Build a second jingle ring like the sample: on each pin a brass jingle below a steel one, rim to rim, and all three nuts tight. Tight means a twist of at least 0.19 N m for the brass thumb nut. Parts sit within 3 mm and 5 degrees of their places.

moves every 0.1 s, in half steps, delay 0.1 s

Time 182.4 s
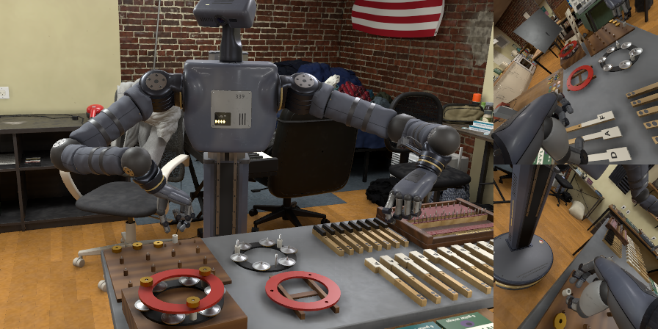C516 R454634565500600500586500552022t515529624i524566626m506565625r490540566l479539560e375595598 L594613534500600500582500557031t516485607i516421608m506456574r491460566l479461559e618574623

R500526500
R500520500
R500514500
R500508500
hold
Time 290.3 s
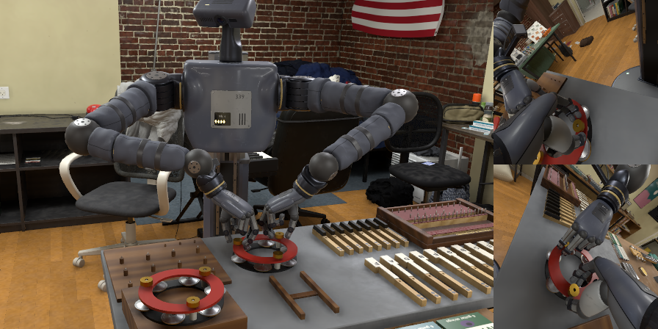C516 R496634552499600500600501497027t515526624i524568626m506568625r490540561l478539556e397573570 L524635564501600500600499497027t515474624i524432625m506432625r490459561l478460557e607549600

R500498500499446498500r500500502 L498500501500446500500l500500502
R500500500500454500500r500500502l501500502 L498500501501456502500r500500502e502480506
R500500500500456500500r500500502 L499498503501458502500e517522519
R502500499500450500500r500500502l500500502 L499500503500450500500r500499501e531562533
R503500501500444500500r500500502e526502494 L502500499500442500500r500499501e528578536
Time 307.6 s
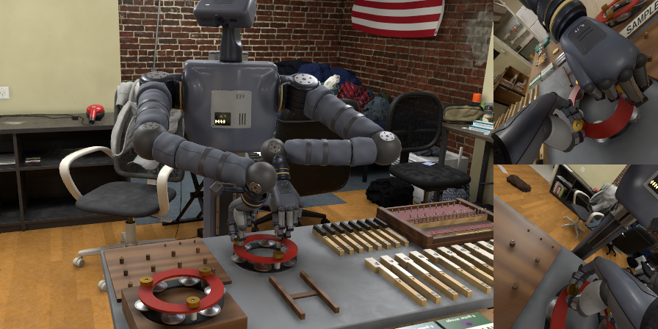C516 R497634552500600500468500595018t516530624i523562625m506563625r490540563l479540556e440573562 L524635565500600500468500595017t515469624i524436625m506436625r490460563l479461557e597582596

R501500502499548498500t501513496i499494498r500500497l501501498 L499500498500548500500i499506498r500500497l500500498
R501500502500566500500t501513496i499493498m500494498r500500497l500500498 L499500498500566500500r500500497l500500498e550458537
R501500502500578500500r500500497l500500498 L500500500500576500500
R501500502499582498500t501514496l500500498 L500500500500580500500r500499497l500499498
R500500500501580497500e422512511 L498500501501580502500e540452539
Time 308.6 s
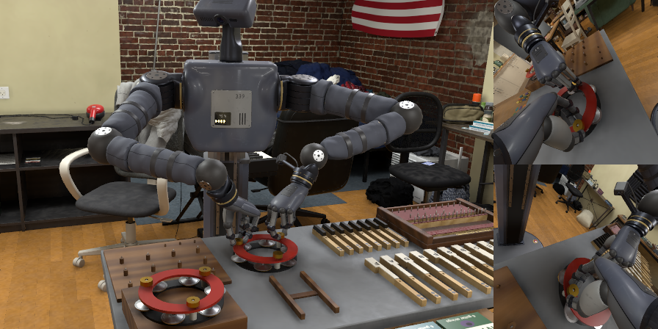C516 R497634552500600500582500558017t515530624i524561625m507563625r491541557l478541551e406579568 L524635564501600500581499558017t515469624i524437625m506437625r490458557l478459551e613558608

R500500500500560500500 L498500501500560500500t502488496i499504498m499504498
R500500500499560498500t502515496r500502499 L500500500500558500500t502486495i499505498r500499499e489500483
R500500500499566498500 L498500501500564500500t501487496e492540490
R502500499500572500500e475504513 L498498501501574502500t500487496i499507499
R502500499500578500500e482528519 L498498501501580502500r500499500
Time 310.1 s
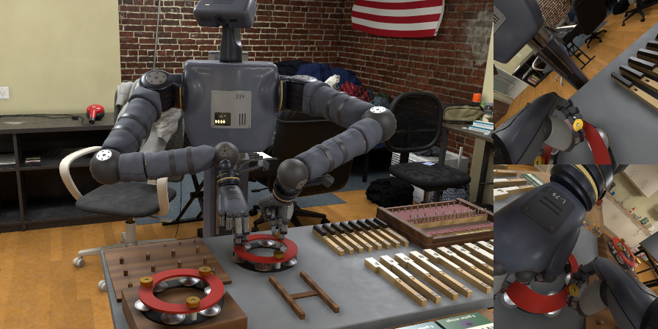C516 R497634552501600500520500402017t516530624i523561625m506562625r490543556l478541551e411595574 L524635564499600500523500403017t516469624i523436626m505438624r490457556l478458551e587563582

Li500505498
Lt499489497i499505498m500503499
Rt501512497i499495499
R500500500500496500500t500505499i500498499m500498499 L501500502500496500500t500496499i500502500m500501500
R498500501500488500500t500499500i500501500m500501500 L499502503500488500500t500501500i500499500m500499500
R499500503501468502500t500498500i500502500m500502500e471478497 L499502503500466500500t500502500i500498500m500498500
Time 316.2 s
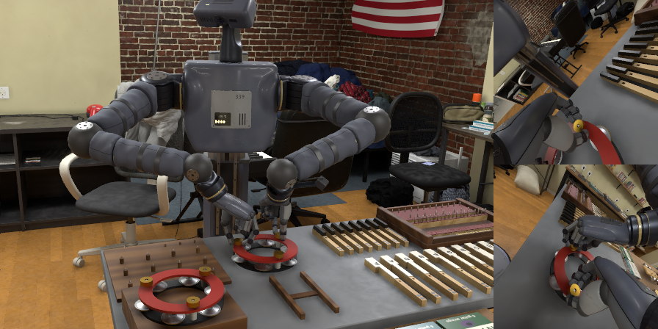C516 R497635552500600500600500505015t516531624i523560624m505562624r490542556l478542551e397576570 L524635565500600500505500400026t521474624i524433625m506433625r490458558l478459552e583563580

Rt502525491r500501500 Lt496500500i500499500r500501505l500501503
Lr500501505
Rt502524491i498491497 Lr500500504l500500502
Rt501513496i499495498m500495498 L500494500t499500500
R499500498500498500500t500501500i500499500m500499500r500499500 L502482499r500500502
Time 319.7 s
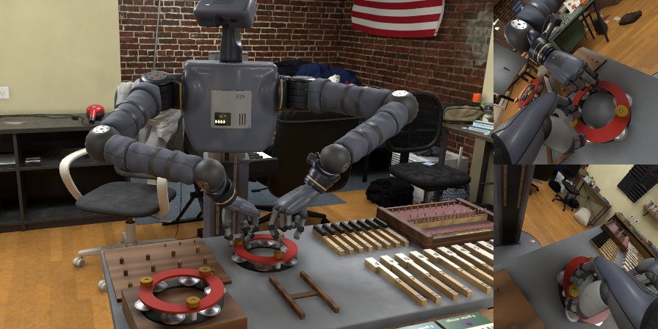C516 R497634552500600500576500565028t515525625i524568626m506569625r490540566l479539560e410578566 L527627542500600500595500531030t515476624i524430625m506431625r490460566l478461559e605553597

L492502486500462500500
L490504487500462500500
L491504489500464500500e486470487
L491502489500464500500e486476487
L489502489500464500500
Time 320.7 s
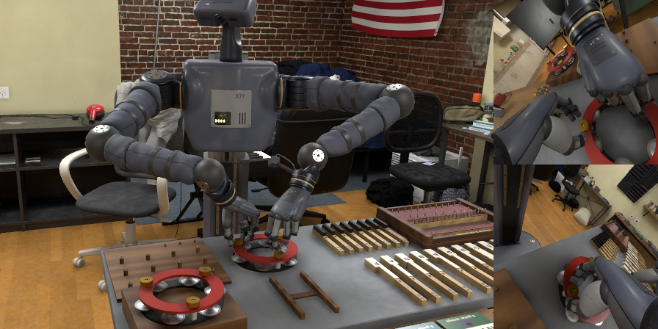C516 R497634552500600500576500565028t515525625i524568626m506569625r490540566l479539560e410577566 L522629535500600501557499582030t515476624i524430625m506431625r490460566l478461559e601550593

L497504499500490500500
L499502498
hold
hold
hold
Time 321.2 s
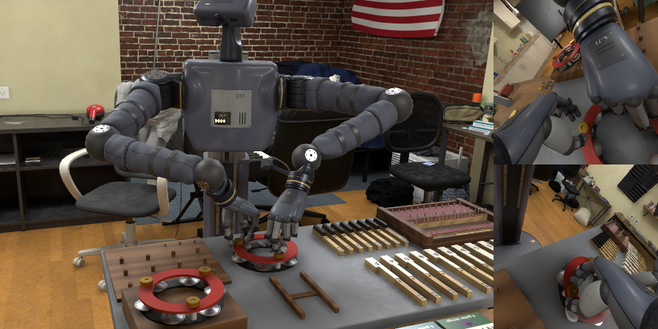C516 R497634552500600500576500565028t515525625i524568626m506569625r490540566l479539560e410577566 L522629534500600500549500587030t515476624i524430625m506431625r490460566l478461559e600552592

L501504502
L501510502
L500516500
L500520500
L500518500
L500512500e497504497
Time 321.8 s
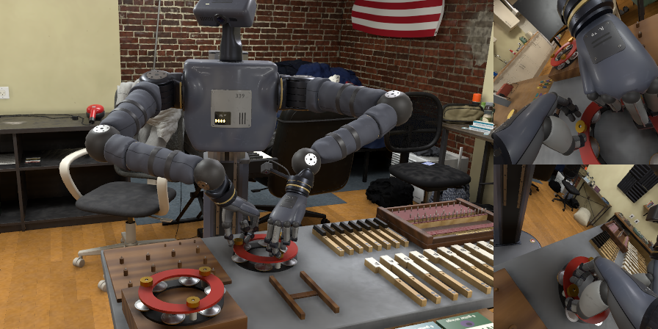C516 R497634552500600500576500565028t515525625i524568626m506569625r490540566l479539560e410577566 L522633535500600500549500587030t515476624i524430625m506431625r490460566l478461559e600554591

L498506501e499498498
R500500500 Le497498497
hold
hold
Rt500505500i500495500m500496500 Lt500496500i500504500m500503500
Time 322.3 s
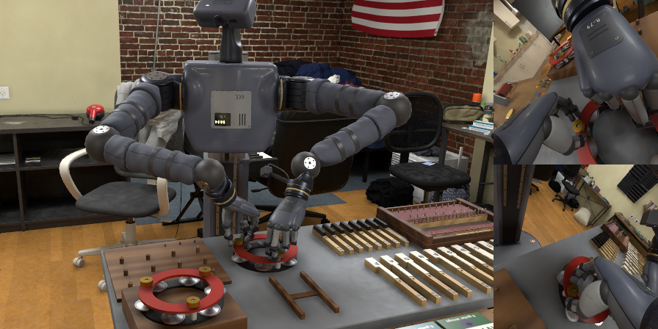C516 R496634552500600500576500565028t515525625i524568626m506569625r490540566l479539560e410578566 L521634535500600500549500587030t515476624i524430625m506431625r490460566l478461559e599554591

Rt500506500i500494500m500495500 Lt500495500i500505500m500504500
Rt500506500i500494500m500495500 Lt500495500i500505500m500504500
Rt500505500i500496500m500495500 Lt500496500i500505500m500504500
Rt500504499i499497499m500498499 Lt500501500i500505500m500504500
Rt501509497i499496498m500497498r500500498l500500498 Li500504500m500504500
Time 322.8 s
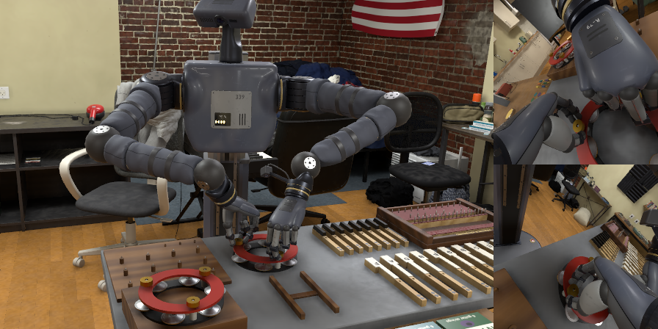C516 R497634552500600500576500565018t515530625i524562626m506564626r490540566l479539560e410578566 L521634535500600500549500587020t515471625i524437626m506436625r490460566l478461559e599554591

Ri499496498m500497498r500500497l501500497 Lt500495498i500501499m500501499
Rt501511497i499494498m500495498 Lt501490498i499503499m500502499r500500497l501499498
R502498499500504500500m500494498r500500497l501501497 L501500502500504500500t501488497i499504498m500503498
R502498499500522500500r500500497 L501500502500522500500r500500497l501499497
R500498500500540500500l500500498 L500500500500542500500i499505499m500505499r500500497
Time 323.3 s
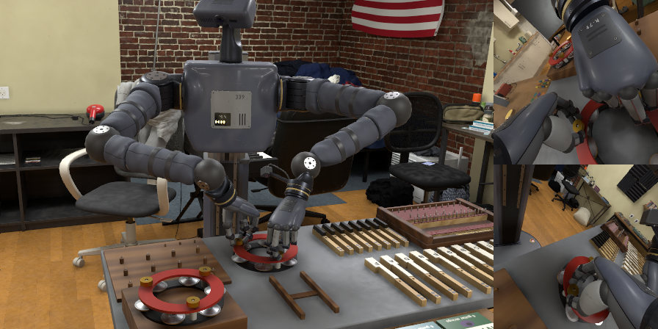C516 R497635552500600500577500564017t515531624i524562625m506563625r490540562l479539556e409578566 L521635535500600500550500586017t515470624i523438625m506437625r490460564l479460558e599554591

R500498500500546500500t501512497i499494499r500500497l500500498 L500500500500546500500t500491498r500500497l500500498e485450489
R500500500500544500500 L500498500500542500500r500500497l500500498
R500500500499542498500t501511497m500496499r500501497l500501498e471488508 L499500498500540500500m500504498r500500497l500500498e491484493
R500500500499542498500 L499500498500542500500e508534503
R500500500500548500500 L502500499500548500500t499489497i500505498r500499497l500499498e518570512
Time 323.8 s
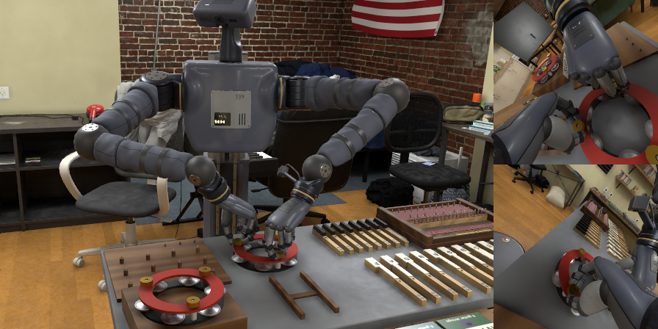C516 R497634552500600500597500525017t515531624i524562626m507563625r491540558l479540553e400575569 L521634535501600500582500558017t516470624i523438625m506438625r490460559l479460554e597548589

R502500499500554500500r499501499l500501499 L502500499500556500500t499488497m500504498l500499498e511584511
R500500500500560500500e478520516 L500500500501562502500l500499498e497578503
R500500500500570500500 L500500500501570502500t500487496i499506498m500506498r499499499
R500500500500578500500t502512497i499494498m499495498r500501499l500501499e494536516 L500500500500578500500l500499499
R500500500500580500500t503513497i499493498m499494498 L500500500500580500500t500487496r500498499
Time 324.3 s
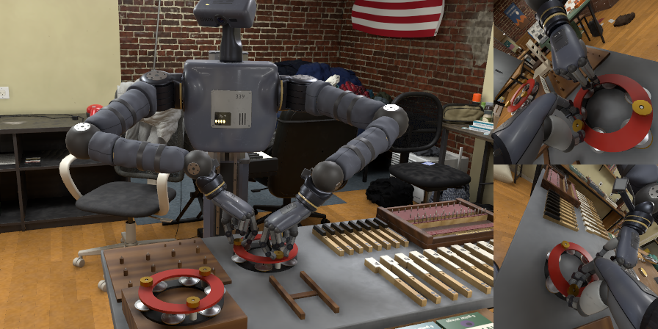C516 R497635552500600500595500469017t514531624i524562626m507563625r490541557l478541552e395580573 L522635534500600500600500504016t515469624i524438625m506437625r490459557l478459551e594565588

R500500500500582500500t503514496r500502499 L498498501500580500500
R500500500498582501500t503515495i498492497m500493497 L498500501500580500500e432506457
R500500500498580501500 L498500501499582498500
R500498500500580500500t503514496m500494498 L498498501497582499500
R500498500501582502500e570528490 L498500501499580498500e425494466
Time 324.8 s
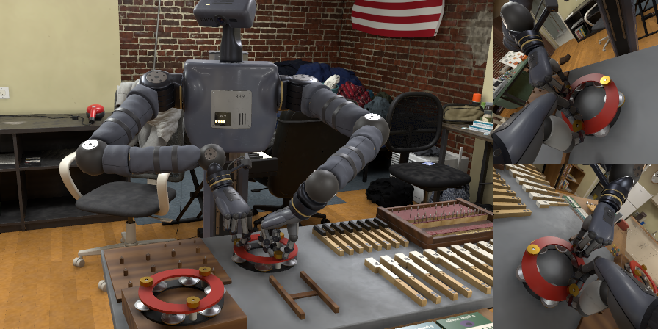C516 R497635552501600500548500412016t515531624i524561625m506562625r490543556l478542551e405592574 L522635534499600500575500434016t515470624i524439625m506437625r490457556l478458551e577568578

R499498498501582502500 L499500503499580498500e427484470
R499498498499580503500e580524495 L501498502499580498500
R500498500499580503500 L500498500499580498500
R500498500499568503500t502516495m500495498e569516499 L500500500498568496500
R501498502501538502500 L500498500498538496500
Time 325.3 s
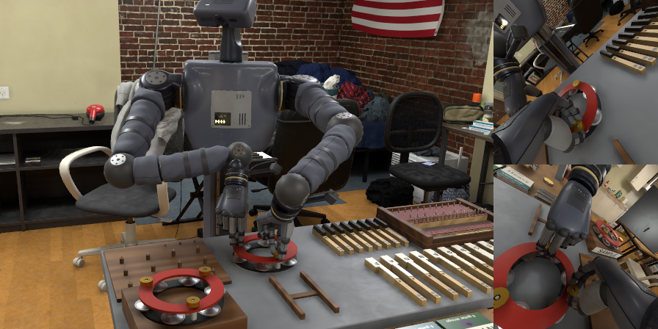C516 R497635552501600500475500403016t515530624i524561625m506562625r490543556l478542551e424599574 L521635534499600500511501401016t515470624i524439625m506438625r490457556l478458551e559566572

hold
Rt503514496i499494498m500495498
Rt503511497m500496498
hold
hold
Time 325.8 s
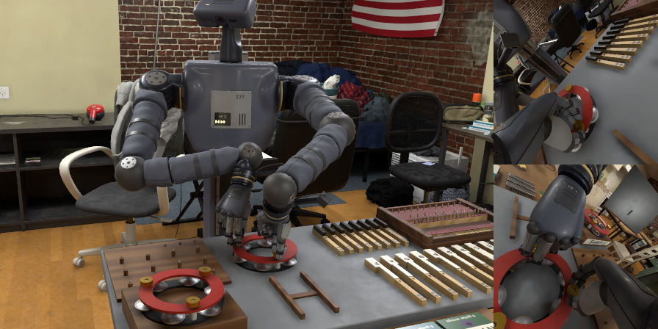C516 R497635552500600500465500406016t515531624i524561625m506563625r490543556l478542551e426599573 L522635534500600500501500400016t515470624i524439625m506438625r490457556l478458551e558566572

L501498502
R500496500
hold
hold
R501496502500494500500t502509498i499495499m500497499 L499498503500496500500t499488497i499504499m500505498
R499498503500484500500t501504499i500498499m500499499 L499498503500486500500t500495499i500502500m500502499
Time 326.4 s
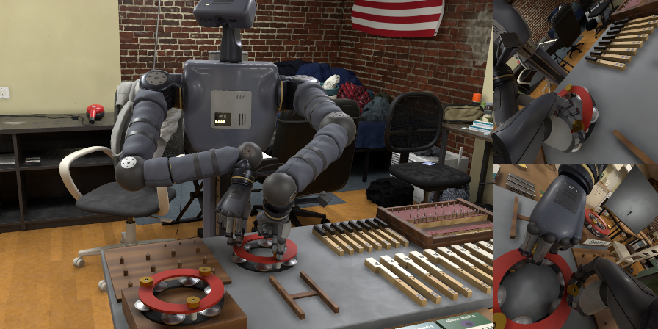C516 R497635552500600500466500406016t515531624i524561625m506563625r490543556l478542551e425599573 L522635534500600500501500400016t515470624i524439625m506438625r490457556l478458551e559566572

R498498501500462500500t500499500i500501500m500501500e462478492 L499498503500460500500t500501500i500499500m500499500
R501498502500438500500t499498500i500502500m500502500 L498498501500436500500t500502500i500498500m500498500
R500498500500426500500t499497500i500503500m500503500 L498500501500428500500t501503500i500497500m500497500e557500517
R499500503500424500500t499497500i500504500m500504500 L500500500500426500500t501503500i500496500m500497500
R498500501500424500500t500497500i500504500r500498504l500498503e429462502 L502498499500424500500
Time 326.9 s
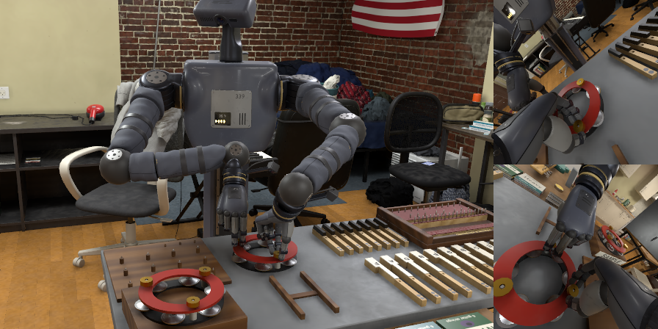C516 R497634552499600500507500400021t515528625i524564625m506565625r490543556l478542551e414593572 L521634535500600500542500409022t515473624i524437625m506435625r490457556l478458551e567566574

R498502501502424499500l500499503 L503500501499424503500t500501500i500497500m500498500r500502502l500501501
R501500502502424499500m501501500r500498507l501498506 L501500502499426503500r500502506l501502505
R499500503502424499500r500500504l500499503 L501500502500426500500r500500505l500501503e568492537
R498500501502424499500r500500504l500500503 L500500500500424500500i500499500m500499500r500501503l501501506
R497500499501424497500i499501500r500500502l500500502 L502500499498424501500r500500502l500501504
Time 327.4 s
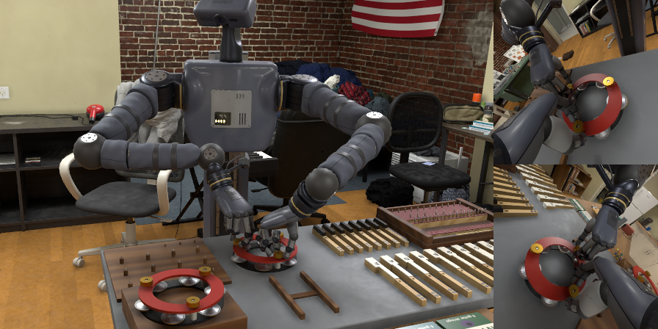C516 R497634552499600500571501430028t515525625i524568625m506568625r490541562l478540556e398583572 L521634535501600500591500459027t515475624i524433625m506432625r490459561l478460555e586566582

R500502500501424497500r500500502 L503500501498426501500e551476533
R500500500502426499500r500500502 L500498500498426501500r500500502l500500502
R500500500502432499500l501500501 L500498500499432503500r500500502
R500500500502436499500r500499501 L498500501501438502500l501500501e518452512
R500500500500442500500 L500500500500442500500r500500502
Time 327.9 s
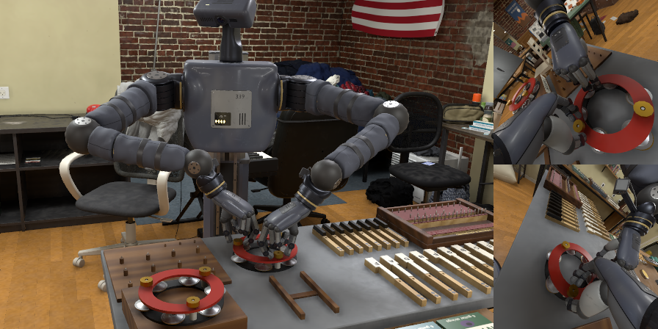C516 R497634552499600500600501491028t515525625i523569626m507568625r490541565l478540558e396573570 L521634535500600500596500526028t515475624i524432625m506432625r490459564l478460559e598560591

R500500500499448498500l500499501 L500500500500448500500
R498500501502452499500 L499500503500452500500e503480503
R500500500500448500500e516502496 L497500503502450499500e511526511
R502500499500440500500e519500494 L500500500500442500500e515554515
R502500499501440502500 L503500497498440501500
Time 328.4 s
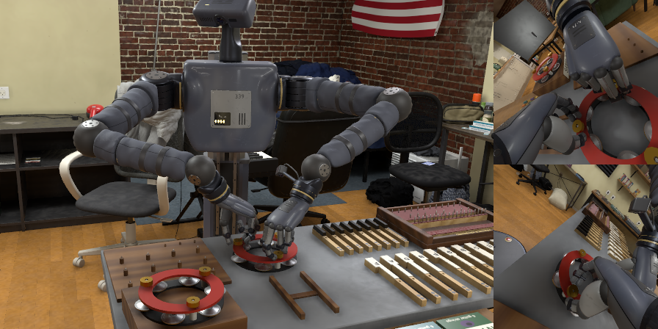C516 R496634552501600500589500546028t515525625i523569626m507568625r490540566l479539560e405575567 L521634535501600501568499573028t515475624i524432625m506432625r491459566l479461560e600556592

R502500499501464502500 L501498497498462501500
R500500500500488500500 L499498498500486500500
hold
hold
hold
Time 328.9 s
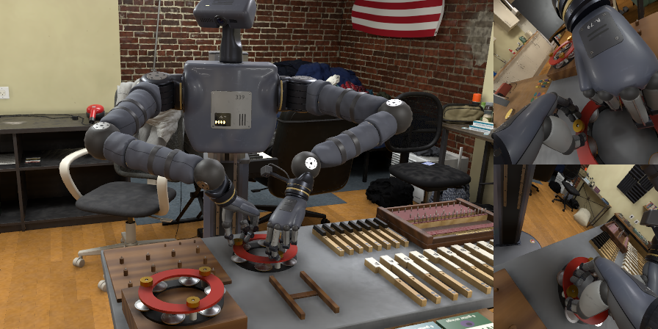C516 R496634552500600500576500565028t515525625i523569626m507568625r490540566l479539560e409575565 L521634535500600500549500587028t515475624i524432625m506432625r491459566l479461560e601559593

hold
hold
R500502500 L500500500
hold
hold
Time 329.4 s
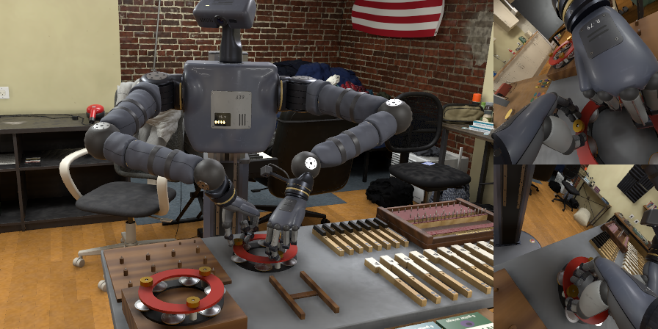C516 R497635552500600500576500565028t515525625i523569626m507568625r490540566l479539560e410576565 L521634535500600500550500587028t515475624i524432625m506432625r491459566l479461560e600559593

Rt500502500i500499500m500499500 Lt500499500
Rt500506500i500495500m500495500 Lt500495500i500505500m500505500
Lt500495500
Rt500503500i500494500m500495500 Lt500495500i500505500m500505500
Rt500503499i500499500m500499500 Lt500495500i500504500m500505500
Rt501507498i500498499m500498499r500500499l500500499 Lt500495498i499502499m500502499
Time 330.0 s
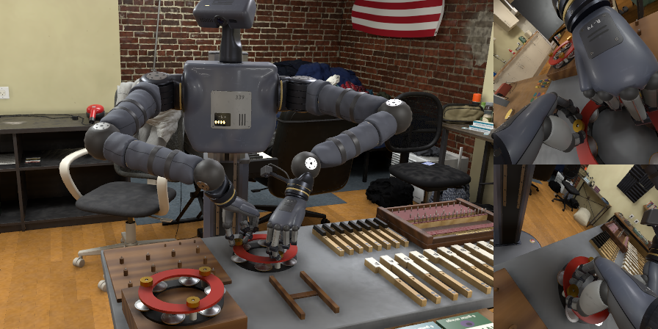C516 R497635552500600500576500565020t515528625i523563626m507564626r490540566l479539560e410576565 L521634535500600500550500587018t516470625i524437626m506436626r491459566l479461560e600559593

Rt501511497i500497499m499497498r500500497l501500497 Lt500490497i499504499m500504498r499500497l500500497
Rt501511497i500497499 Lt501486495i499505498m500506497
Rt501512497i499497499m500496498r500500497l501501497 Lt501487496r500500497
R503498501500514500500t501513496i499496498m500495498r500500497l501501497 L500500500500514500500t501486496i499506498m500507497r500500497l501500498
R502498499500536500500t501513496r500500497 L500500500500536500500l501499498
R500498500500548500500t501514496i499495499m500494498r500500497l500500498 L499500503500548500500r500500497l501499498e495462493
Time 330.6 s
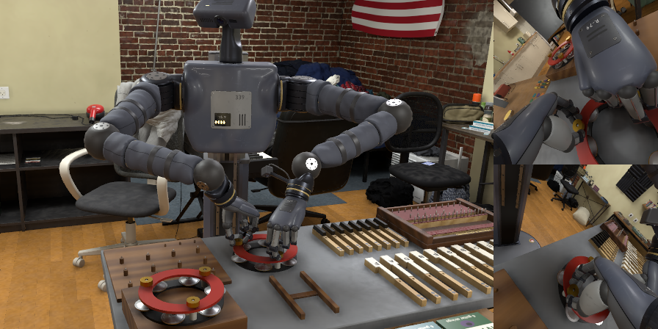C516 R497635552500600500579500561017t515530624i523562625m506563625r490540562l479540556e409576566 L521635535500600500553500585016t516469624i524438625m506437625r490460562l479461556e601559593

R500498500500550500500i499494499r500500497l500500498 L499500503500550500500r500499497l500500498
R500498500500550500500l500500498 L500500500500550500500
R500498500497552499500t500513496r500501498l500501498 L500500500500552500500r500499497l500500498e497516497
R500500500497556499500 L500500500500554500500e502554504
R500500500500558500500 L500498500501558502500
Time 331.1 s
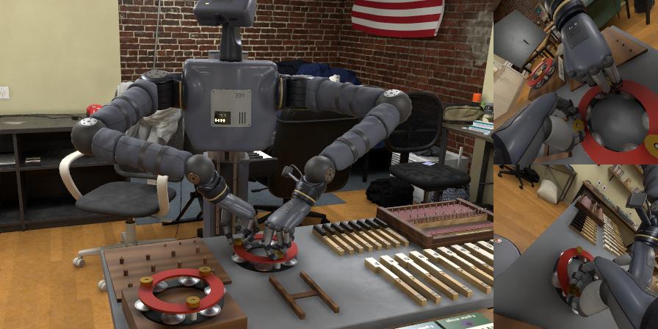C516 R497635552500600500599500514017t515531624i523562625m507563625r491540558l479540552e398573569 L522635535501600500588499547016t516469624i524438625m506437625r490459557l479460553e599558591

R499498498500564500500r499501499l500501499e482504510 L500500500501564502500t500487496r499499499l500499499
R499500498500570500500 L498500501498570501500
R500500500500574500500 L498500501498574501500
R500500500500578500500r500502499 L498500501500578500500
R501498497500580500500 L498500501500580500500
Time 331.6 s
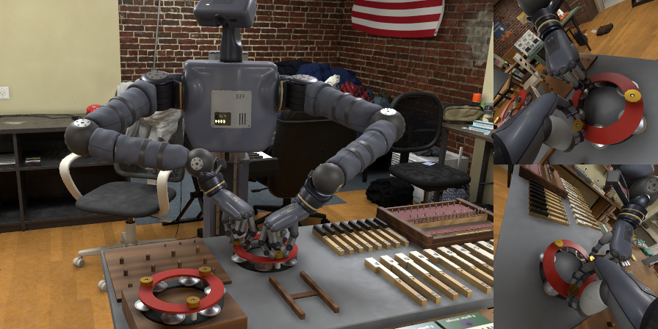C516 R497635552500600500588500452017t514531624i523562625m507564625r490541557l478542551e396578572 L522635535500600500599500485016t516469624i524438625m506437625r490458556l478459552e591567586

R499498498500580500500 L498500501500580500500e432502457
R499498498498580501500 L499498503499580498500
R500498500498582501500 L499498503499580498500
R502498499498582501500e570536492 L498500501499580498500e422492465
R502498499501580502500t503513496m499493497 L500500500499580498500
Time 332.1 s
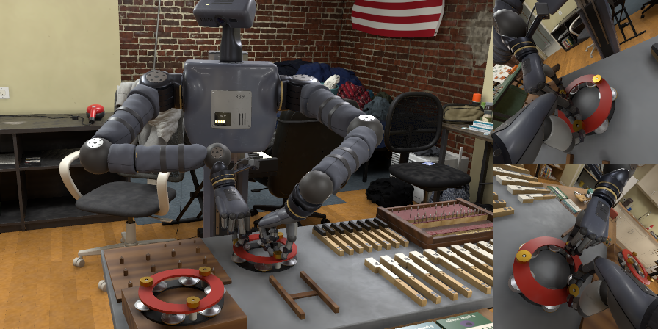C516 R497635552501600500530500405017t514531624i523561625m507563625r490543556l478542551e409590571 L521635535499600500562501422016t516469624i524438625m506437625r490458556l478459552e572568576

R500498500501580502500 L500498500499580498500e426486475
R500498500501580502500 L500498500498580496500
R501498502499562503500e562512498 L501498502498562496500t498486496r500499499l500499499
R501498502499530503500 L501498502499530498500
L500498500499508498500
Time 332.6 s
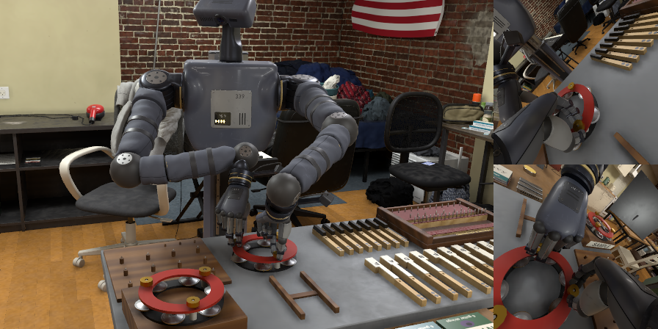C516 R496635552501600500466500406017t514530624i523561625m506563625r490543556l478542551e425596572 L521635535499600500502500400016t516469624i524438625m506437625r490457556l478458551e559566572

L500498500
hold
R501498502500498500500t501507498i500497499m500497499 L500498500499498498500t499493498i500502499m500503499
R501498502500492500500t499500500i500499500m500499500 L501498502499492498500t501500500i499500500m500501500
R501498502500474500500t500498500i500501500m500501500 L499500503500474500500t500502500i500499500m500499500
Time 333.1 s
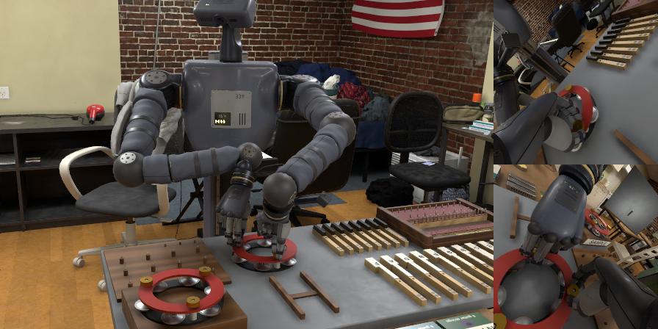C516 R497635552500600500467500406017t514530624i523561625m506563625r490543556l478542551e425595571 L521635535500600500502500400017t516470624i524438625m506437625r490457555l478458551e559566572

R499498503500448500500t500497500i500503500m500503500 L499500503500448500500t500503500i500497500m500497500e536504509
R498500501500430500500t500497500i500504500m500504500 L501500502500430500500t500503500i500497500m500496500
R498502501503424501500e427464496 L500500500500426500500m500497500
R499500503503424501500m500501500 L502500499500424500500e568498523
R499500503500424500500t501499500i500502500r500499504l500500502 L502498499498424501500
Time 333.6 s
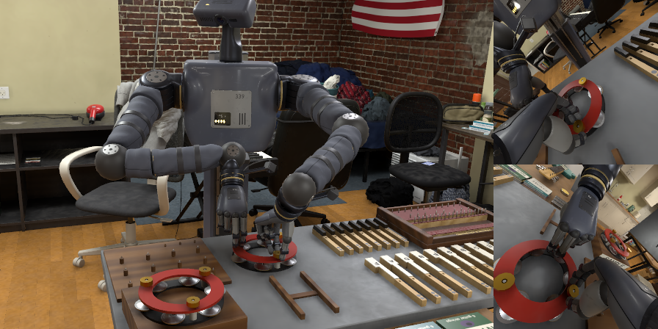C516 R497635552500600500514500401025t514526624i523565625m506567625r490543556l478542551e412589570 L521635535500600500548500412025t516474624i524434625m507433625r490457555l478458551e569567575

R499500503499424498500i500502500m500501500l500499503 L503498501498424501500i500499500r500501502l500501501
R498500501502424499500i500502500r500498507l501498506 L501500502501426502500t499501500i500498500r500501504l500501502
R499500498502424499500r500500504l500499503e459452500 L500500500501426502500m500499500r500502507l501502505e566492537
R499502498502424499500r500501503 L500500500498424501500r500500505l501501503
R498500501502424499500r500500502l500500502 L503500501498424501500r500500502l501501505
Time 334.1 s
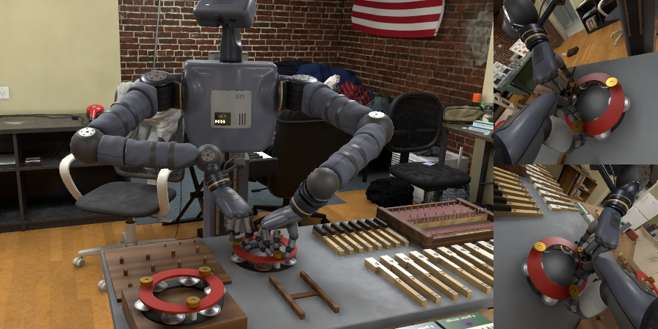C516 R497635552499600500580500441028t515525624i523568625m506568625r490541563l478540556e396576571 L521635535501600501596500473027t515475624i524432625m507432625r490459561l478460554e591565585

R498500501502424499500l500500502 L503500501498426501500r500500502l501501504e546476533
R499500498501428497500e509456485 L501500502500430500500r500500502
R499498498501434497500r500499501l500500502 L498498501501434502500r500500502e521458513
R499500498502438499500 L500500500500438500500r500500502l500500501e510440504
R500500500502444499500r500499501 L500498500500444500500
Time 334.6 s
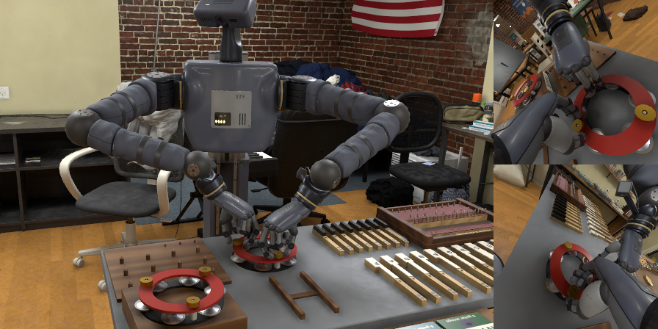C516 R496635552500600500600500498028t515525624i523568625m506569625r490541565l478540558e397568568 L521635535500600500595500533028t515475624i524432625m507432625r490459564l479461559e599558591

R501500502500448500500l501499501 L499500503500450500500r500501501e500466500
R500498500500450500500r500500501 L499500503500452500500r500501501e509512507
R501500502500442500500e518508497 L500500500500442500500e518552516
R502502499500436500500 L502500499500434500500
R502500499501454502500 L501498497498452501500
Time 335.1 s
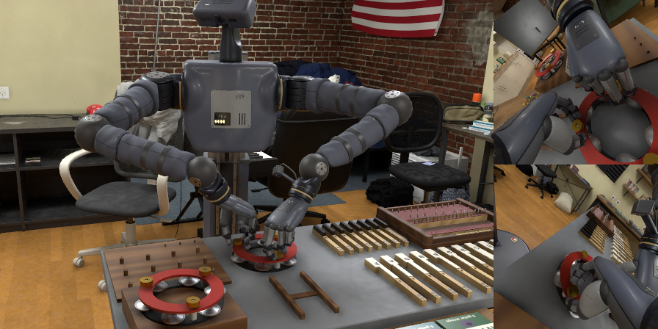C516 R496635552501600500585500553028t515525624i523568625m506569625r490540566l479539560e408572565 L521635536500600501562499579028t515475624i524432625m507432625r490460566l478461560e601558593

R500500500501480502500 L500498496498480501500
hold
hold
Rt500502500i500498500m500498500 Lt500497500i500501500m500502500
Rt500505500i500495500m500495500 Lt500495500i500504500m500504500
